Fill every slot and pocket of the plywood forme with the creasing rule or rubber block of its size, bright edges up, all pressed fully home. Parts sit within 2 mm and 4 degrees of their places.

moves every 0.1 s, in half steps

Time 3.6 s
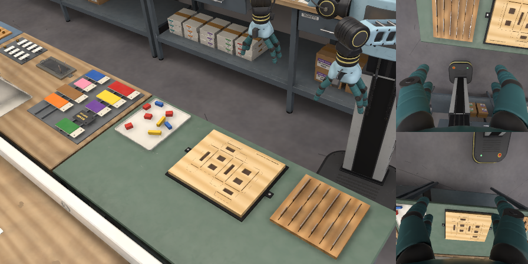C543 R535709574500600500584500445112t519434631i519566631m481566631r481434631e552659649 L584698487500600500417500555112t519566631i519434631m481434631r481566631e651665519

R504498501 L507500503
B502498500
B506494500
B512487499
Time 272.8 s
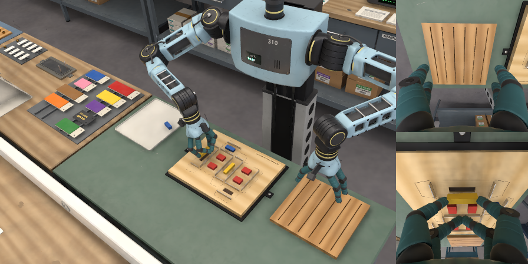C543 R480766511528593478563500577047t518470631i519533631m481506624r481495624e432715593 L566744446500600501423499564112t518566631i519434631m481434631r481566631e635685480

hold
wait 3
R498500502
R497500505
hold
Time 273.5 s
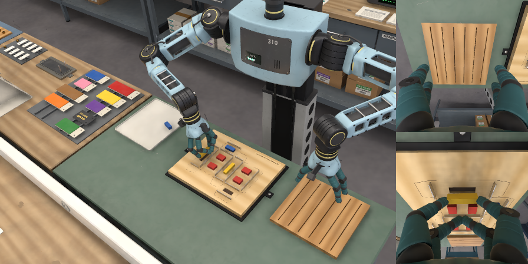C543 R479767511528593477563500577047t518470631i519533631m481506624r481495624e432715593 L566744446500600501423499564112t518566631i519434631m481434631r481566631e635685480

hold
hold
R501510504500504500500
R501518504500506502500
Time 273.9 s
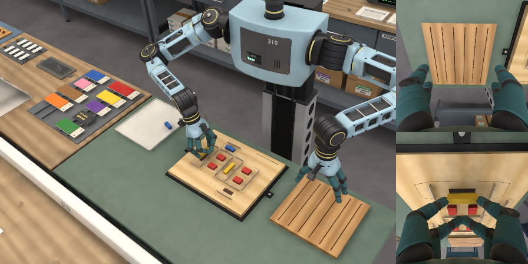C543 R479767511527593477564500577047t518470631i519533631m481506624r481495624e432715593 L566744446500600501423499564112t518566631i519434631m481434631r481566631e635685480

R501520504
R500514502
R500510502
R502506500
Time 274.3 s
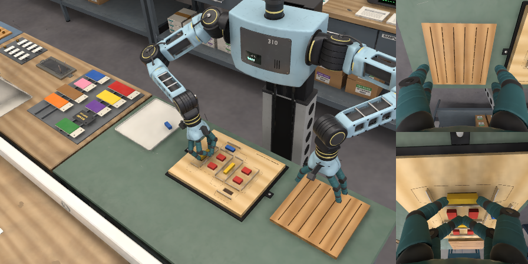C543 R479770511526594477565500576047t518470631i519533631m481506624r481495624e433716593 L566744446500600501423499564112t518566631i519434631m481434631r481566631e635685480

R502506500
R502504500
R502506502
hold
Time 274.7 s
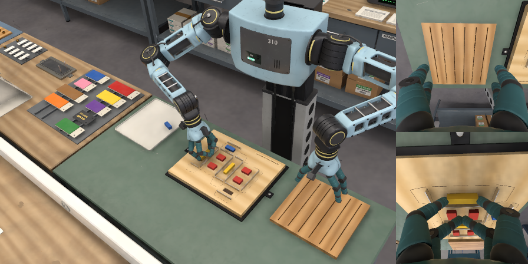C543 R479771511526594477565500576047t518470631i519533631m481506624r481495624e433717593 L566744446500600500423500564112t518566631i519434631m481434631r481566631e635685480

Rt500527492i500458482
hold
R500504502
hold
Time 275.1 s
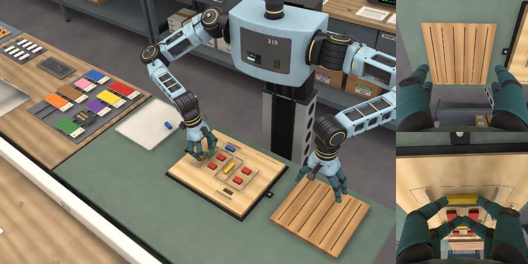C543 R479771511526594477565500576047t518469631i519532631m481506624r481495624e433717593 L566744446500600501423500564112t518566631i519434631m481434631r481566631e635685480

hold
Rt500521495i500467489m500490495r500509495
Rt500507499i500488498m500497499r500503499
Rt500499500i500501500m500501500r500499500
Rt500497500i500503500m500503500r500497500
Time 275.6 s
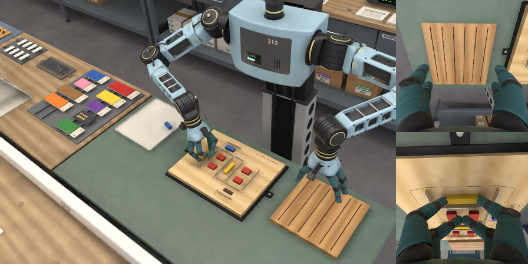C543 R479771511526594477565500576051t518467631i519534631m481507625r481493625e433717593 L566744446500600501423499564112t518566631i519434631m481434631r481566631e635685480

Rt500495500i500505500m500505500r500495500
Rt500487500i500513500m500525505r500474505
Ri500511500m500528506r500472506
R500500502t501496500i500504500m500525505r500475505
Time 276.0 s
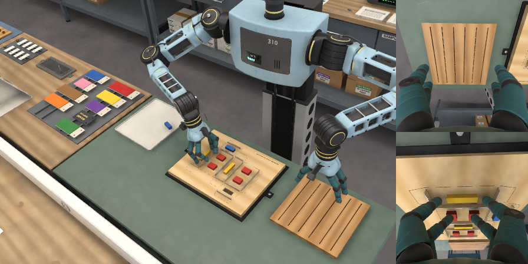C543 R479771511526594477565500576073t518456631i519545631m481529630r481472630e433717593 L566744446500600501423499564112t518566631i519434631m481434631r481566631e635685480

Rt501502500i500497500m500515502r500485502
Rr500492501
Rt500502500m500504500r500495500
Rt500502500m500503500
hold
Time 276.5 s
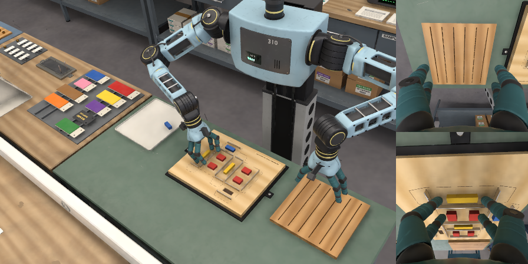C543 R479771511526594477565500576066t519459631i519541631m481540631r481460631e433717593 L566744446500600501423499564112t518566631i519434631m481434631r481566631e635685480

hold
R501484506500498498500
R505472515500494498500
R523470537503492495500
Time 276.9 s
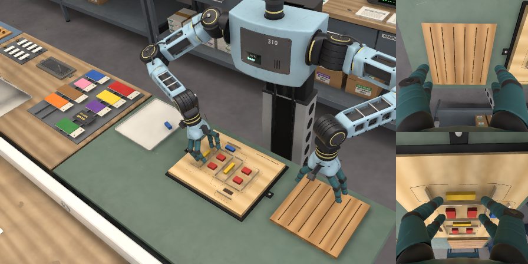C543 R480769512527593477564500577065t519460631i519541631m481540631r481460631e433716594 L566744446500600501423499564112t518566631i519434631m481434631r481566631e635685480

R538482556507492493500
R535496549
R519506527
R508512509
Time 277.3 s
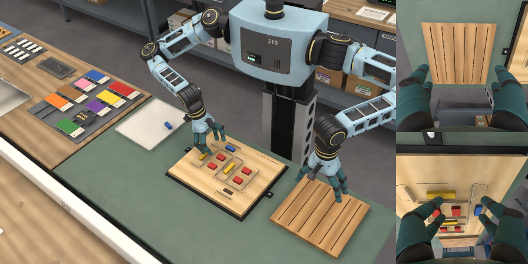C543 R485768519531593481562496578065t519460631i519541631m481540631r481460631e432716597 L566744446500600501423499564112t518566631i519434631m481434631r481566631e635685480

R500514502502500500500
hold
Rt500499500
hold
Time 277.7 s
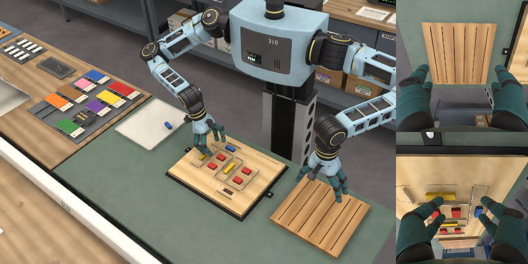C543 R485769519530593481562496578064t518460631i519541631m481540631r481460631e432716597 L566744446500600501423499564112t518566631i519434631m481434631r481566631e635685480

hold
R494492509502490498500t500505500i500495500m500495500r500505500
R483480519502478500500
R466478537500462502500t500505500m500495500r500505500
R451484554501452504500t500505500i500495500m500495500r500505500
